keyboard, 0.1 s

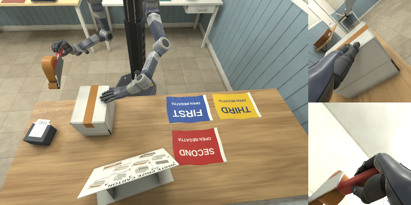R -571 631 764, -10 -10 -99, 8 -99 9, 16, tips 15 29 124, 21 60 126, 5 61 124, -13 55 121, -28 58 109. L -199 790 530, -25 97 -3, 96 25 9, 30, tips 55 -104 75, 27 -143 97, 4 -154 102, -18 -145 97, -40 -124 84. Base. Camera 1745, 3 84 54, 100 -3 0

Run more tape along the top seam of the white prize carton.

R> a4 f3 s13 k3 x15 L> x15
